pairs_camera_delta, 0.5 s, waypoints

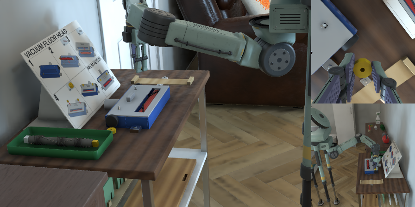R -62 -138 1899, 8 92 38, -52 -29 80, 25. Base. Camera 696, -8 -92 -38

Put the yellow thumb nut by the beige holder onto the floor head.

position x=-14 y=+43 z=-74 rotation rx=-2.0 ry=-26.4 rz=-10.9 grip=-25 | base forward=+0 left=+0 turn_left=+0.0
